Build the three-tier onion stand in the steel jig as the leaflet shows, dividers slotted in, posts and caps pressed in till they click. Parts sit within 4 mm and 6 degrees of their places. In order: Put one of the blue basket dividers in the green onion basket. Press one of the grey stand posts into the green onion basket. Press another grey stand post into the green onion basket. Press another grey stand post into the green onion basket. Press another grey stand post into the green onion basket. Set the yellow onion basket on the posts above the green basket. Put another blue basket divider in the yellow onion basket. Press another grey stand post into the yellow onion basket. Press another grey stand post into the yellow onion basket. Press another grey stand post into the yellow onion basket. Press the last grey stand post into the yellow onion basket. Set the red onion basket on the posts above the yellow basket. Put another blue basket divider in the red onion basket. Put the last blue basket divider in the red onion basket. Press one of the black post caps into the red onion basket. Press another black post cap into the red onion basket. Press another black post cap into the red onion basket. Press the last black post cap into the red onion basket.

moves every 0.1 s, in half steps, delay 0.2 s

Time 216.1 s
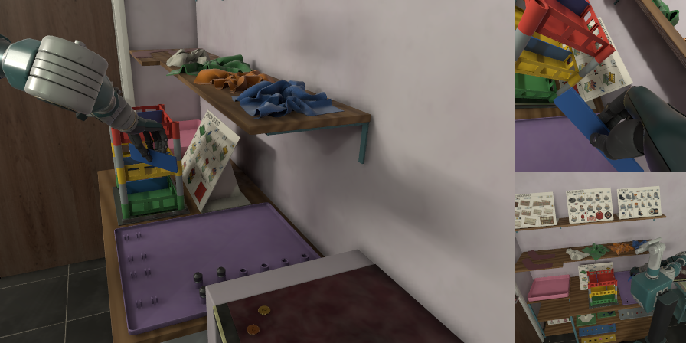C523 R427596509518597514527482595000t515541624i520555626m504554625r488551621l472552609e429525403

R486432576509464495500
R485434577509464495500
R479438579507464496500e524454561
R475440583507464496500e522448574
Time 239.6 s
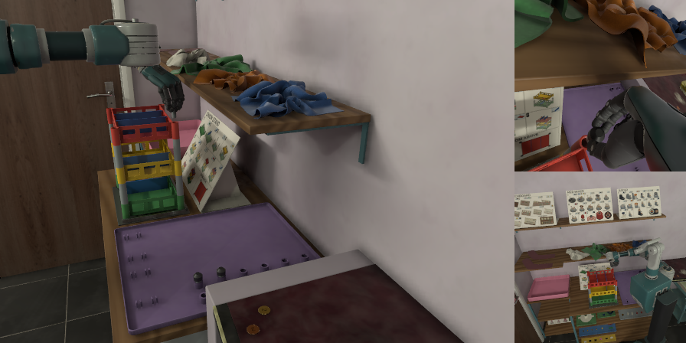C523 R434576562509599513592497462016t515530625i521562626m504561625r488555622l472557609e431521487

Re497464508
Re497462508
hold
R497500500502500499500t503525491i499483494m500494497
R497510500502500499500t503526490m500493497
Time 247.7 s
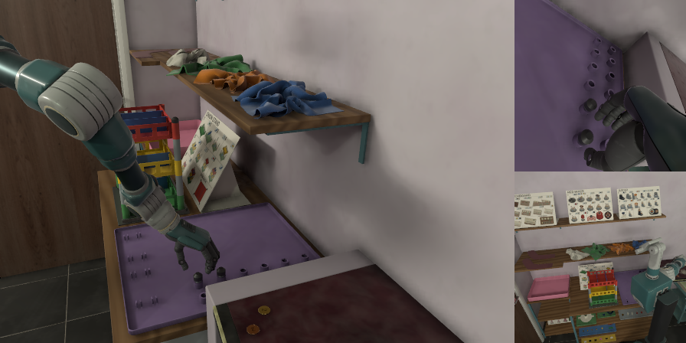C523 R463653458500600500599500514041t515519624i521575626m503575625r488575622l472577609e430537408

hold
R497516500t500505500i500494499m501495500r500495500l500496500
R498532501502500499500
R498540501i500494500r500495500l500496500
R498534501t500504500i500496500m500496500r500495500l500495500
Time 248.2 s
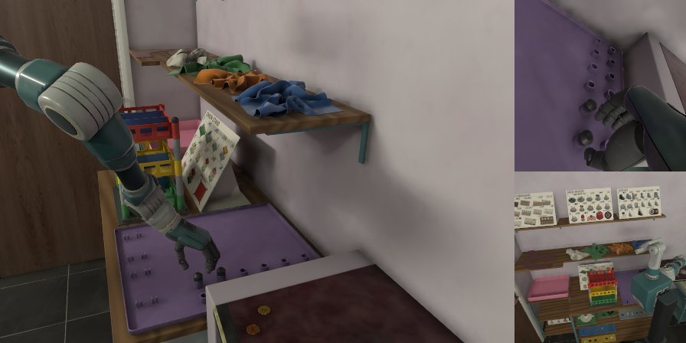C523 R463653459500600500599500514039t515520624i521574626m504574625r488574622l472577609e430537409

R497520500i500496500m500496500r500495500l500495500
R497506500t500503500i500495500m500496500r500495500l500495500
Rt500503500m500496500r500495500l500494500
Rt500504500i500496500m500496500r500495500l500494500
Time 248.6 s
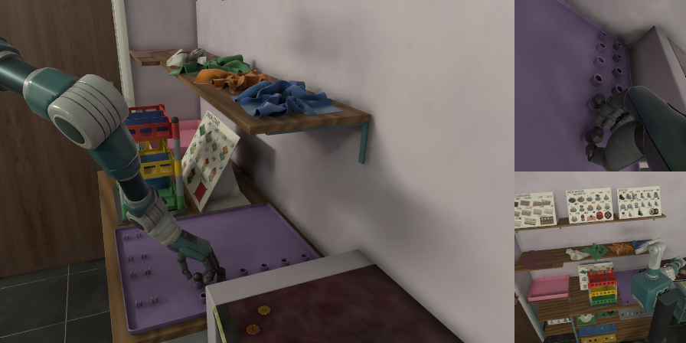C523 R463660459500600500599500514027t515525624i521567625m504568625r488567622l472570610e430542412

Rt500504500i500495500m500496500r500495500l500494500
Rt500504500i500497500m500496500r500495500l500494500
Rt500499500i500501500m500495500r500495500l500494500
R497496500t500503499i500497499m499500500r500497500l500497500
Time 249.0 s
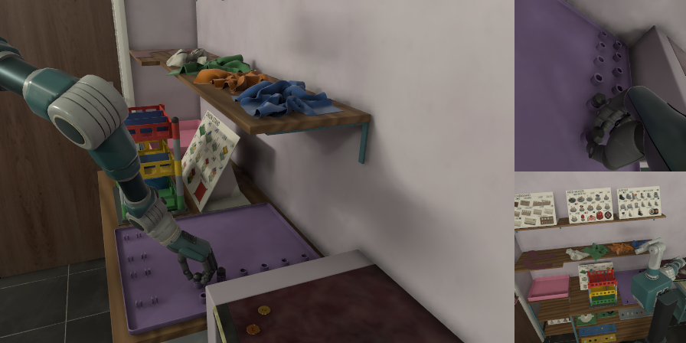C523 R463661459500600500599500514020t515528624i521563626m504563625r488561622l472563610e430542412

R497478500t501510497i500494498m500499499
R497460500t501515496i499492498
R497448500t501513497m500497499
R497450500i499492498m500496498
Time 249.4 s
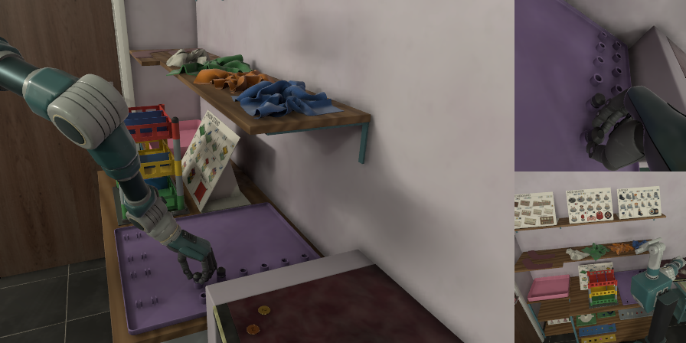C523 R463659459500600500599500514018t515529624i521562625m504562625r488557622l472558610e430541411

R496468501
Ri500491497
R498498501t501512496
hold
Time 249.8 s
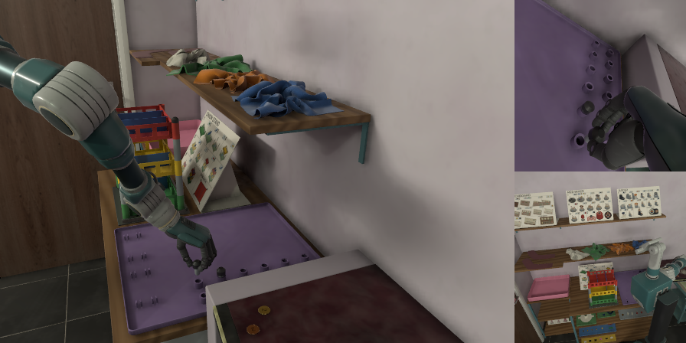C523 R463650459500600500599500514017t515530624i521562626m504562625r488557622l472558610e429536406

R497496503t502513496
R484488512e504494505
R467476526t502514496i499491497
R446460545m500495498
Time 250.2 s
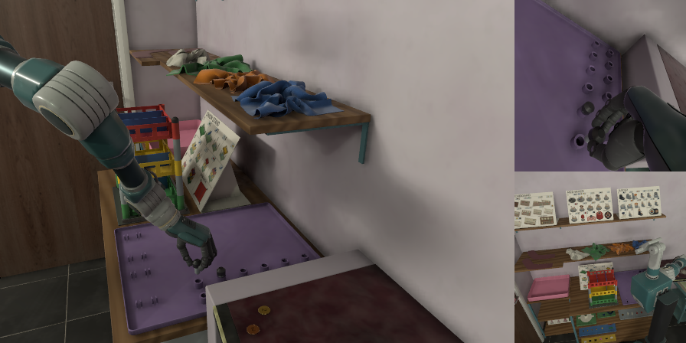C523 R463650459500600500599500514017t515530624i521562625m504562625r488557622l472558610e429536406

R431448552
R424440559t502515496i499490497
R422438560t502516496
R421436561e511496522
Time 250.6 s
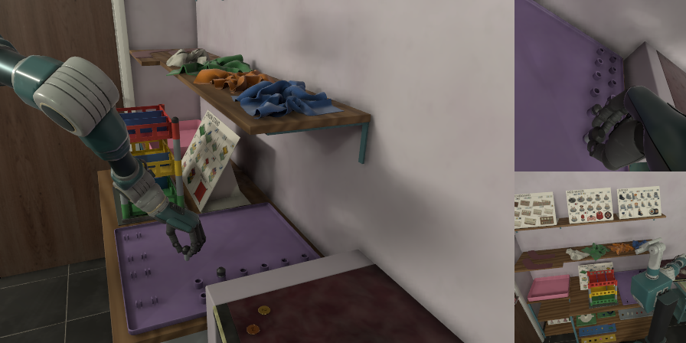C523 R454643466500600500599499514017t515530624i521562625m504562625r488557622l472558610e429534406

R421434558500500500500e515496532
R422432557
R422432557
R422432557500500500500
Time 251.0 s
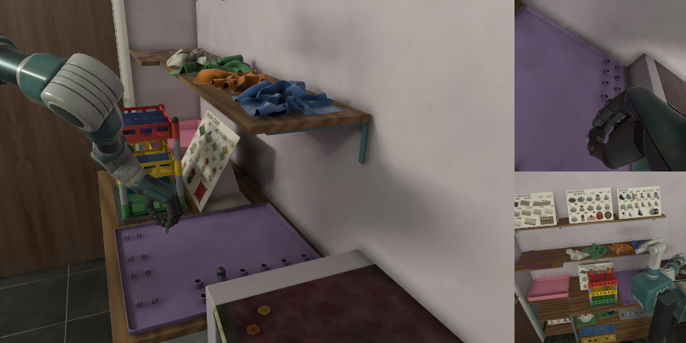C523 R441631477501600500599499514016t515531624i520562626m503562625r488557622l472558610e431533410

R424430559500500497500
R425430560e525508577
R427430559e524502588
R427430559e520502596
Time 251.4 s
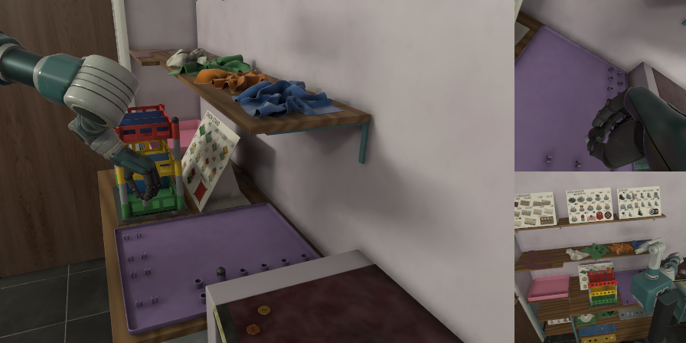C523 R424616490502600501599498513016t515531624i520562626m503562625r488557622l472558610e435535420

R427428559e513504606
R428428560500500500500e506496617
R429426562e503470628
R429428565e497442636
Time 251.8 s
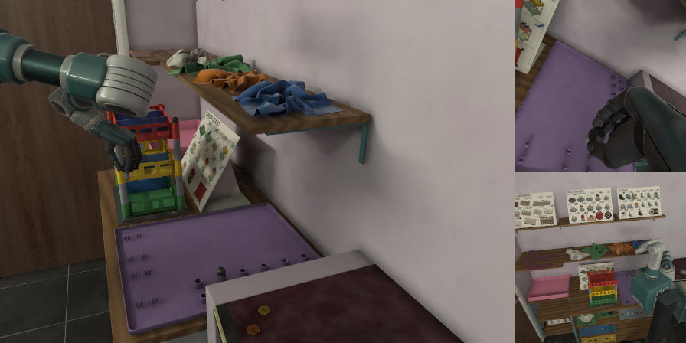C523 R409601502502600501599498514016t515531624i520562626m503562625r488557622l472558610e439536441

R433428566t501515495i500489496m501495498e484412636
R437428571
R444430576500500500500
R453438581e451368590
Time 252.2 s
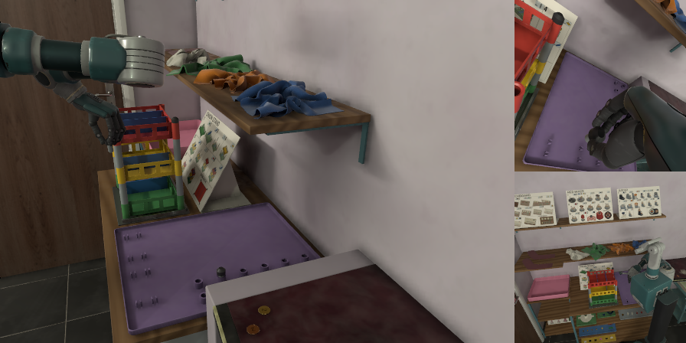C523 R396586515503600501599497514016t515531624i521562626m504562625r488557622l472558610e438526469

R467448584e441338575
R489468584e444372549
R506492577500498500500e467446526
R523512557e491490511
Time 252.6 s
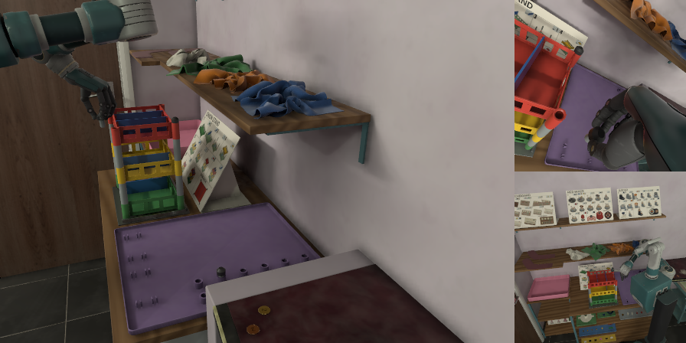C523 R388575529503600501599496513016t514530624i521561625m504562625r488557622l472558610e428503489

R526522536e501512504
R516520518
R504508507
hold
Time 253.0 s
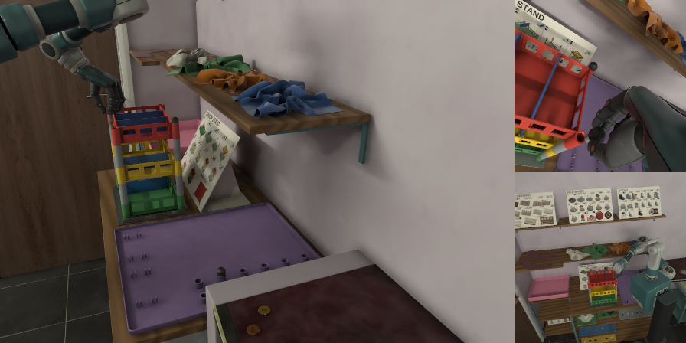C523 R391575544504600501599496514016t514530624i521561625m504562625r488557622l472558610e424497493

hold
hold
hold
R497502500
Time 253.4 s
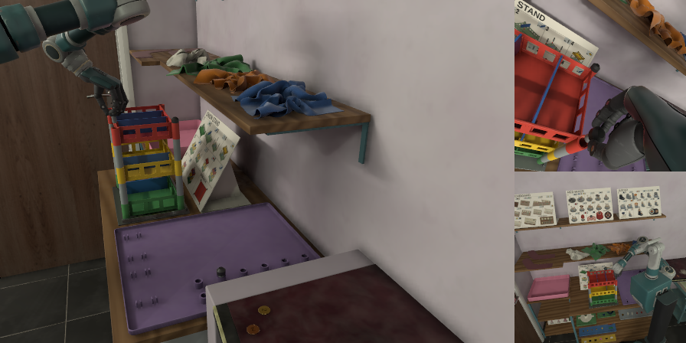C523 R391576545504600501599496514016t514530624i521561625m504562625r488557622l472558610e424498493

hold
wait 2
R496506498496500501500t503522493i499486496m500493498
R496514498493502504500t503523492i499486495
R497522500t503524491i499484494m500492497r500499500l500499500
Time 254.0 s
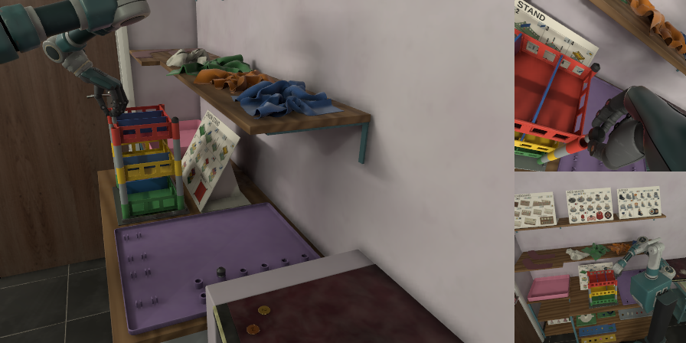C523 R392576545504600501599496514016t514530624i521561625m504562625r488557622l472558610e424498493

R497524500498500501500
R497526500
R497528500
R497528500
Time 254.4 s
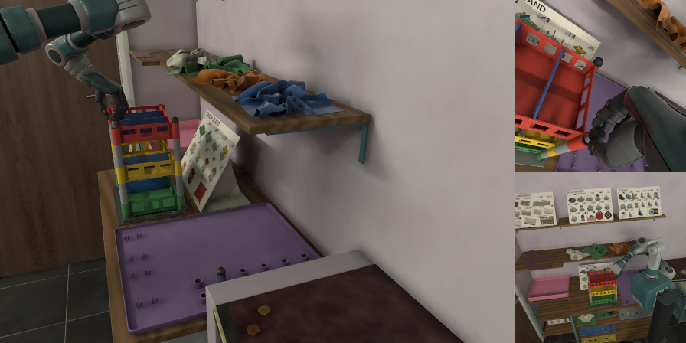C523 R391580545502600498599498513016t514531624i521561626m503562625r488556622l472558610e424501494

R497526500
R496516498
hold
hold
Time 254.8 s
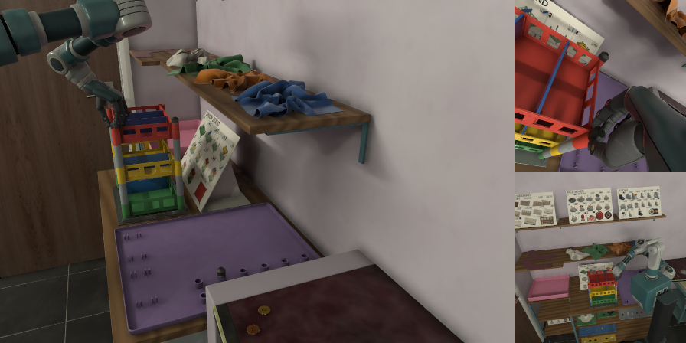C523 R392585545502600498599498514015t514531624i521561625m503562625r488556622l472557610e424504495

R497516500t504527490i499482494m501491497
R496522498t504530488i499481493m501490496
R494528500t504531487i499482494m501491497
R496532501
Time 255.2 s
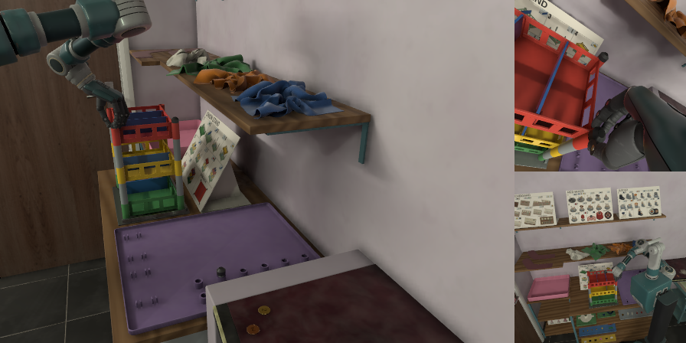C523 R392586544503600499599497513015t514531624i521561625m504561625r488556622l472557610e424504496

hold
Ri498482493
R497522500
R497512500e502500499
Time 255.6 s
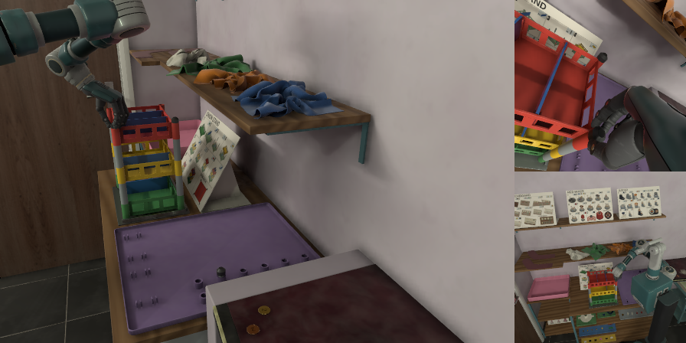C523 R392586544504600500599496513015t515531624i522561625m504562625r488556622l472557610e424505496

R496502498e500492497
R496496498
R496494498
hold
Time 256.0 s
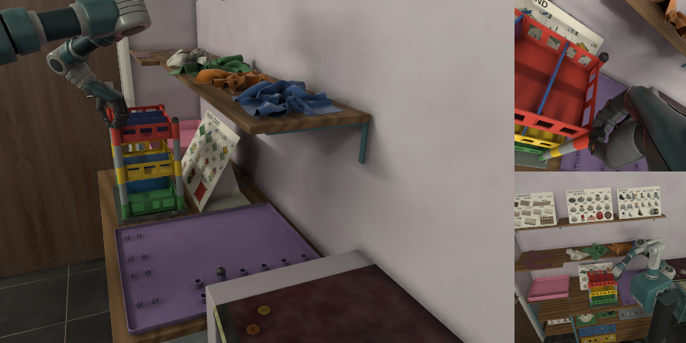C523 R392585545502600499599498514015t514531624i521561625m504562626r488556622l472557610e424504496

hold
R496498498
hold
hold
R497496500
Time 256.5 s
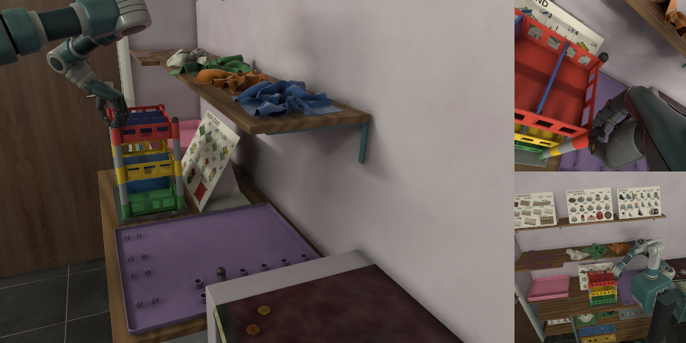C523 R391585544502600498599499514015t514532624i521561626m504562626r488556622l472557610e424503495

R497492500
hold
hold
hold
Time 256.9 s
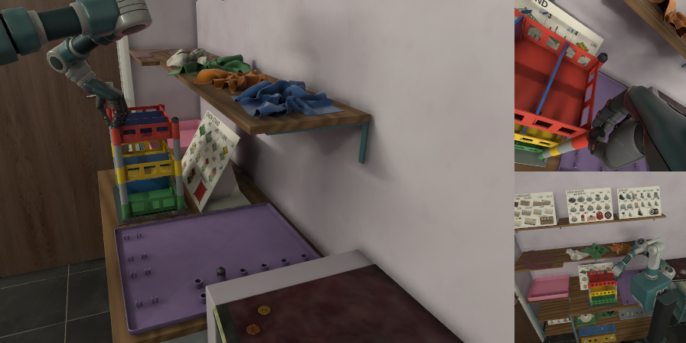C523 R391584544502600498599499514015t514532624i521561626m504562626r488556622l472557610e424503495

R496486501t504526490i500483494m501491496
R496472501t503524492i500485495m501492497
R497464500t503521493i499486495
R497468500t502520493
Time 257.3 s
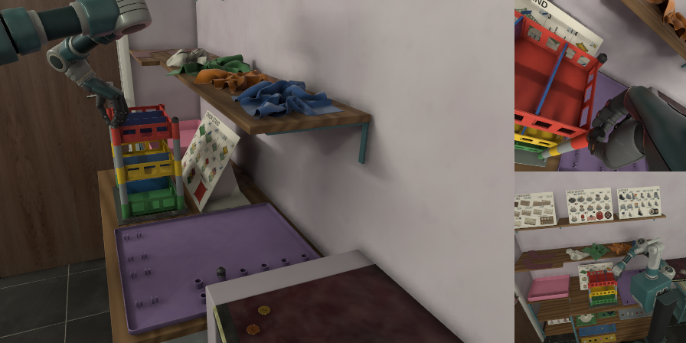C523 R391583544502600498599499514015t514532624i521561626m504562626r488556622l472557610e424502495

R497478500t502519494i498487496m500493497
R497490500t502518494
Ri499488496
Rt502517494
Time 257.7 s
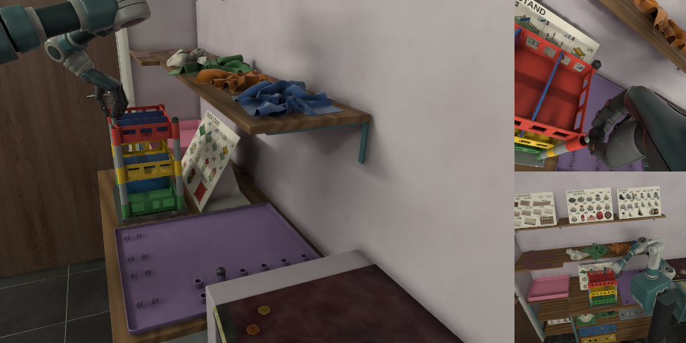C523 R391577544502600498599499514016t514531624i521562626m504563626r488556622l472557610e424499493

Rt502517495m500494497
hold
hold
R493498501502500496500
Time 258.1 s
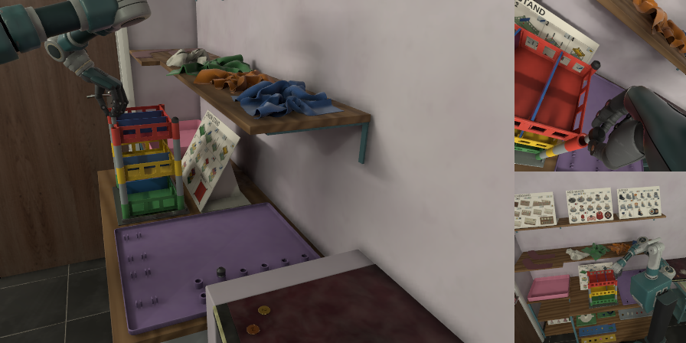C523 R392576544502600498599499514016t514531624i521561626m504562626r488556622l472557610e424499493

R493498501502500493500m501495498
R493500501502500493500
hold
R497500500
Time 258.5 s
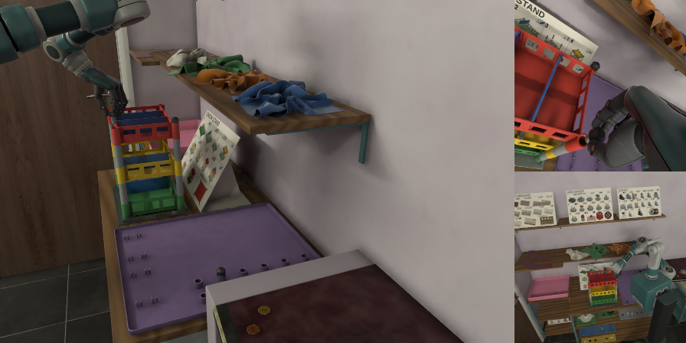C523 R391576545504600499599496514016t514531624i521561626m503562625r488556622l472557610e424498494

hold
hold
hold
R497504500t503523492i499486495m500493498
R500512500501498502500t503525491i499485494m500493497
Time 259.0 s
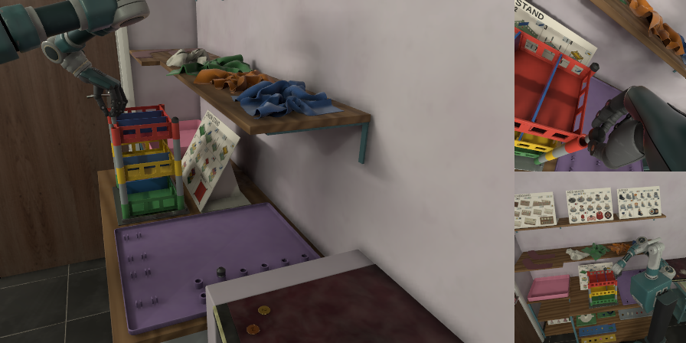C523 R391576545505600499599495514016t514531624i521561626m504562625r488556622l472557610e423498495

R500518500
R499522498501500502500i499484494m501492497
R494526500
R494530500e497512508
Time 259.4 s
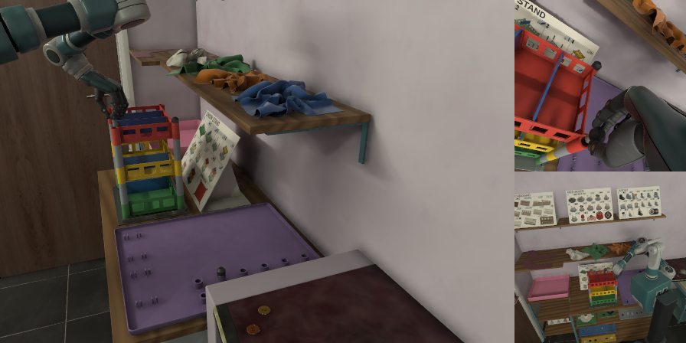C523 R392579545505600500599495514016t514531624i521561626m503562625r488556622l472557610e424500494

R497530500e498512507
R497524500500500500500
R497516500
hold
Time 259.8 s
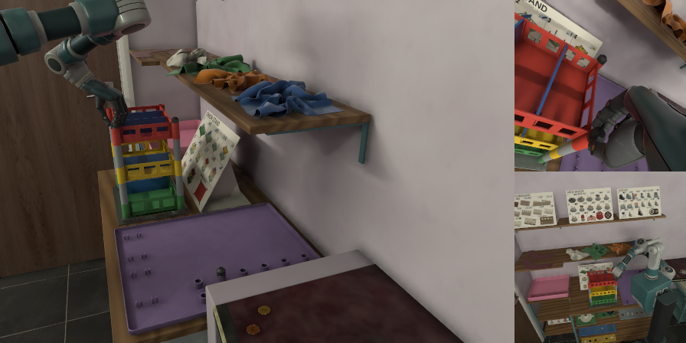C523 R391585545504600500599496514016t514531624i520561626m504562626r488556622l472557610e423503496

hold
R497502500t503519494i500488496m500494498
R497500500t501506498i500496499m500498499
R497498500t500499500i500501500m500501500r500501500l500501500
Rt500499500r500502500l500502500
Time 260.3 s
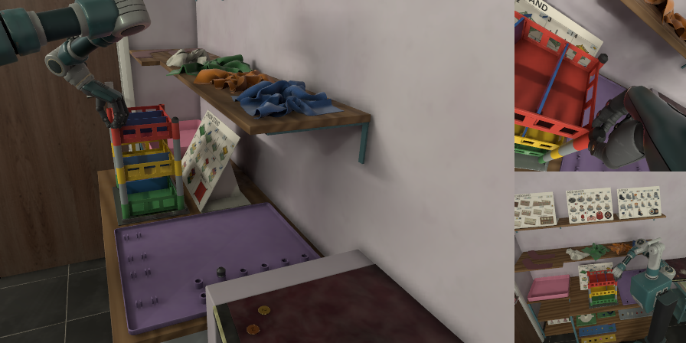C523 R391585545504600500599496514016t514531624i520561626m504562626r488556622l472557610e424504496

R496496498t500499500i499502500m500502500r500503500l500503500
Rt500498500i500502500m500503500r500503500l500503500
R497496500t500496500i500504500m500504500r500504500l500504500
hold
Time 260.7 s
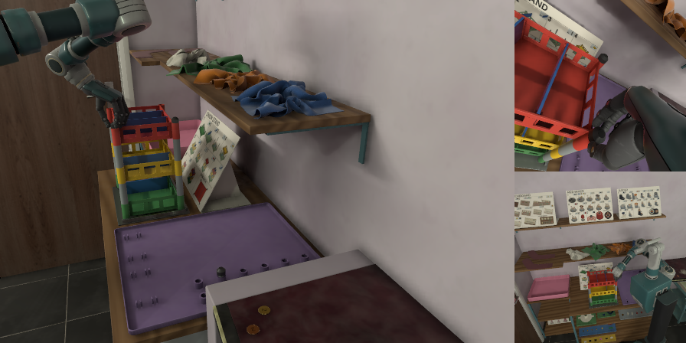C523 R392585545504600500599496514020t513529624i520563626m504564626r488557622l472559610e424503496

Rt501499500m500501500r500505500l500505500
Rr500507500l500507500
Rt502505500i500495499m500496499r500497500l500495500
Rt501506500i500493499m500494499l500494500
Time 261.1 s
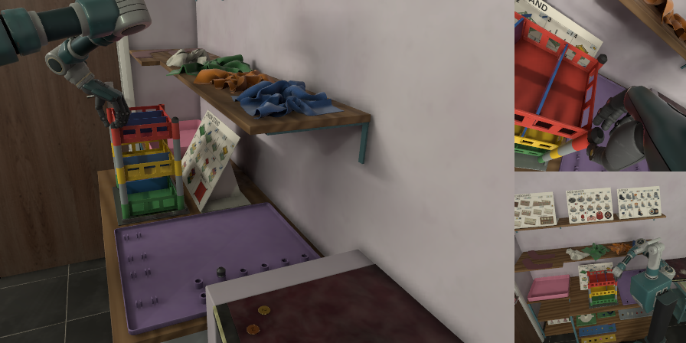C523 R392585545504600500599496514027t513525624i521567626m504568626r488562622l472564610e424503496

Rt501506500r500495500
Rt501500500i501500500m500495500r500494500l501493499
Rt501506498i500497499m501499499r500498500l501500500
Rt502520493i500491497m501496498
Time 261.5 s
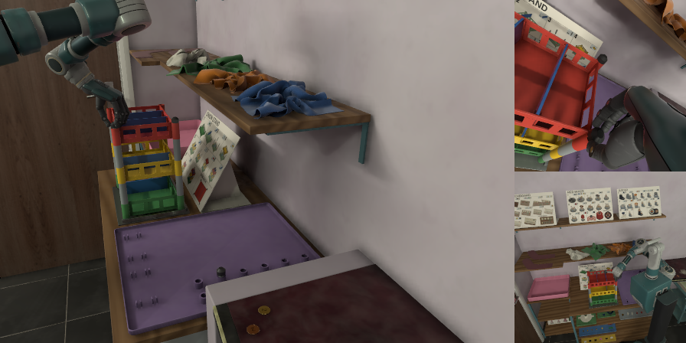C523 R392585545504600500599496514019t515529625i521563625m504564625r487560622l472561610e424503496

Rt503531488i499485495m501494497l500503500
Rt502524492i499487496m500494498
R497500500m500493497
Rt501522492i499486495
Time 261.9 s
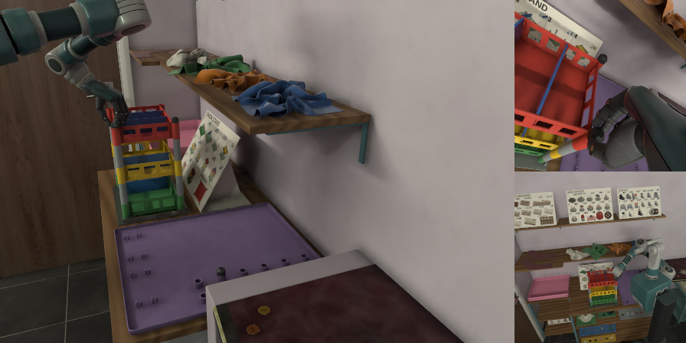C523 R391585545504600500599496514016t516532624i521562625m504563625r488557622l473560610e424503496

R497504500t501523491m501492497
R497514500i500485495
R497524500t502525490i500484495m501492497
R497528500t503528488i499483494m500491497
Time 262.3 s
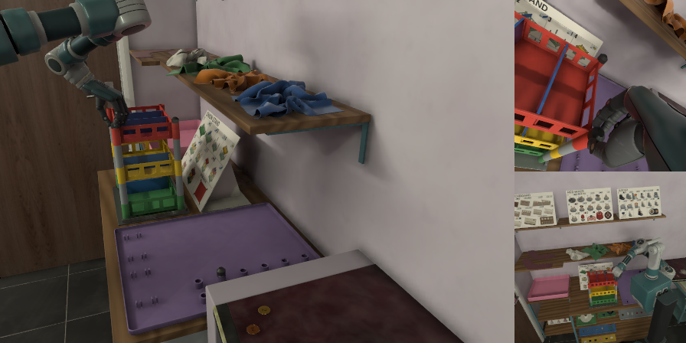C523 R391585545504600500599496514016t516532624i521563625m504563625r488557622l473560609e424503496

R499530498t504531486
hold
Ri499483494
R500518500
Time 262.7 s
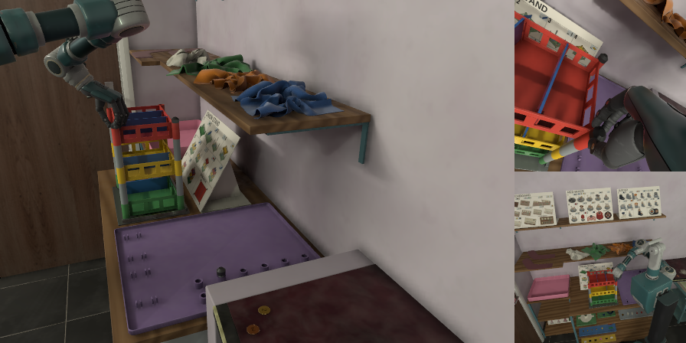C523 R391586545505600501599495514014t515533623i521561625m503563625r488557622l473560609e424504496

R500508500
R500498500
R499490498
R499490498
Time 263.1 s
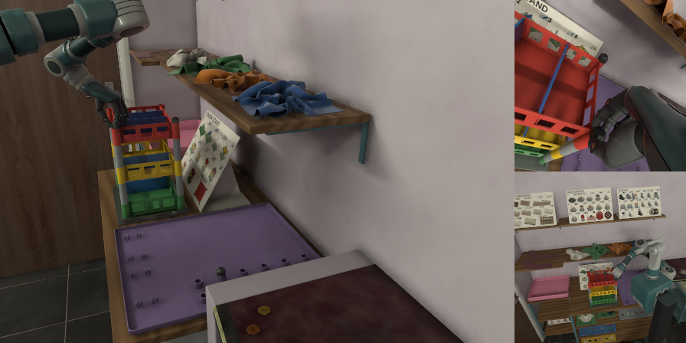C523 R391586545505600501599495514014t515533623i522562625m503563625r488557622l473560609e424504496

hold
hold
hold
R497506500t502523491i498487495m501493497
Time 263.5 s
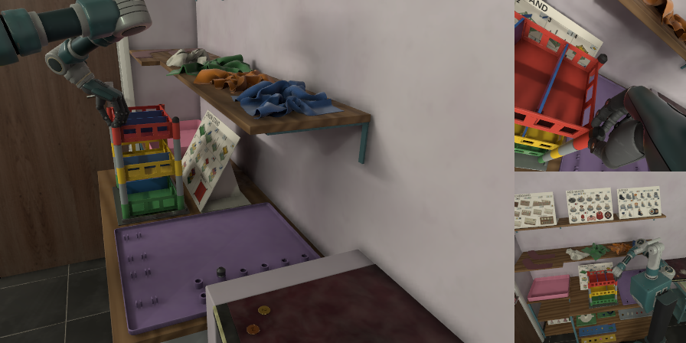C523 R391584545504600500599496514014t515533623i522562625m503564625r488557622l473560609e424504496

R497512500t501508498i499495499m500497499
Rt500499500i500501500m500501500
Rt500499500r500502500l500502500
Rt500499499i501502499m500502500r500503500l500503500
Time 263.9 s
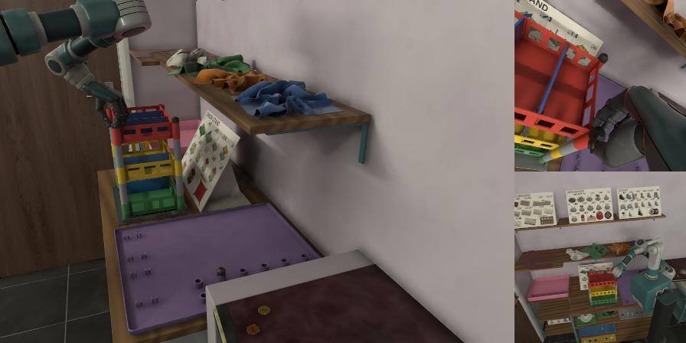C523 R391585545504600500599496514016t515532624i521562626m503564625r488557622l473560609e424504496

R497500500t500499500i500502500m500503500r500504500l500504500
R496482498t500495500i500506500m500506500r500507500l500507500e499482496
R497466497t500488500i499512500m500510500r500515500l499513500
R508466493i499509500m501507500l500511500
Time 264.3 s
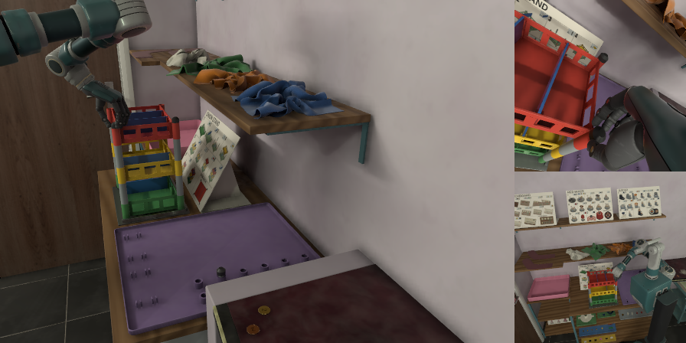C523 R392585545504600500599496514021t515530624i522565625m503567625r487561622l473564609e424504496

R524476487500498500500t500493500l500508500
R550480475t500498501
R575480467497496500500t500500501
R591482461497496500500e539480405
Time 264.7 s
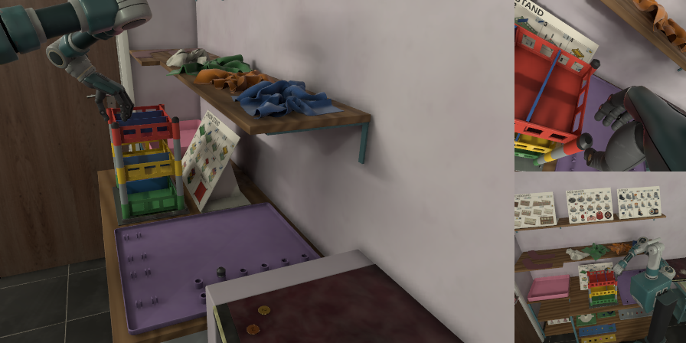C523 R395579543504600500599496515041t515519624i521575625m504575625r487575622l472576609e425500492

R596488458497496500500e537484399
R598496460499496498500e532494397
R598506460499496498500e526508403
R596518458496494498500e522514407
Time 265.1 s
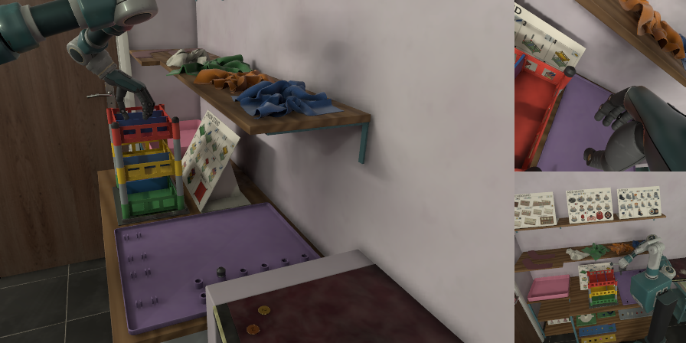C523 R414576535503600498598497517041t515519625i521575625m504575625r487575622l472577609e433496474

R595526454e517520410
R591534452499494498500e511524416
R584542450499494498500e512542413
R579548447497494500500e509554416
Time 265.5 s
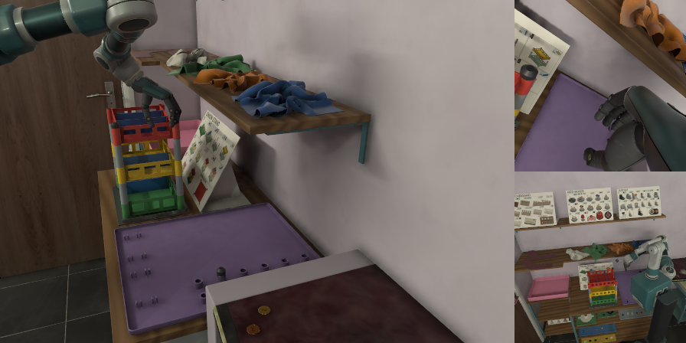C523 R434581526504600497598497521041t515519625i521575625m504575625r487575622l472577609e438499455

R575556443497496500500e504562417
R571560441496496498500e499556423
R564564439497494497500e493550429
R557564437499494498500e489550435
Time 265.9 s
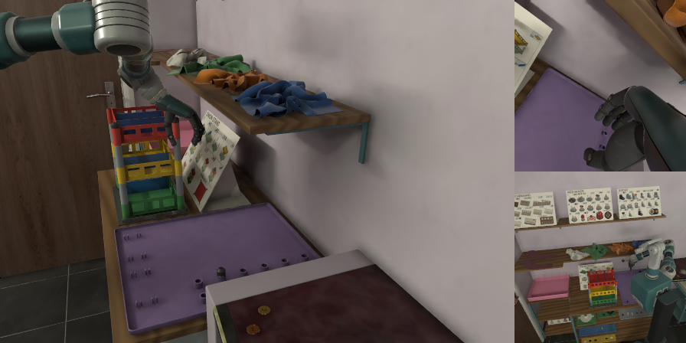C523 R451591515503600495597498525041t515519625i521575625m504575625r487575622l472577609e440508438

R551568434497494500500e487544440
R550568432
R546572431499496498500
R542572429499494498500e482534452
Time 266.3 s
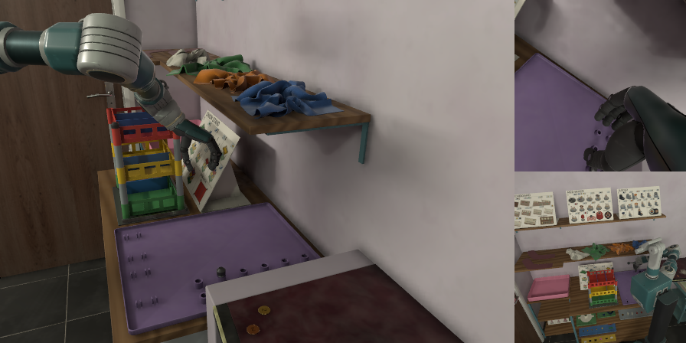C523 R463605502504600493596499530041t515519625i521575625m504575625r487575622l472577609e438518424

R537572427497494500500
R535572424497494500500
R531572426497494500500
R528572422499496498500
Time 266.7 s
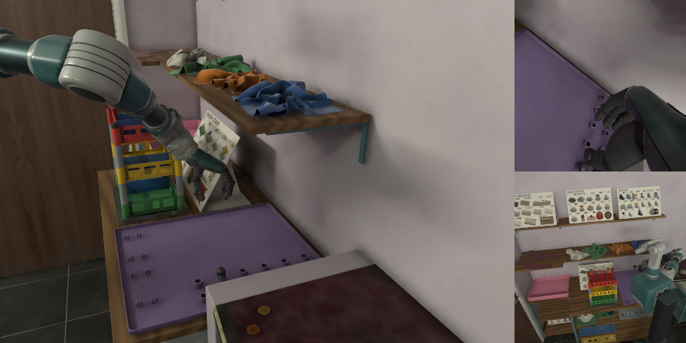C523 R472620487504600491594499533041t515519625i521575625m504575625r487575622l472577609e435524416

R526570424499496498500
R524570421499496498500
R524570421499496498500
R519570422499496498500
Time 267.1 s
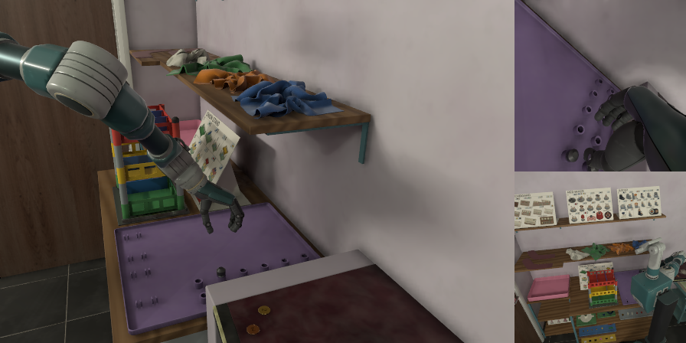C523 R479635471504599490593500537041t515519625i521575625m504575625r487575622l472577609e432529411

R516564427
R510552441
R506536458499500498500
R502518477
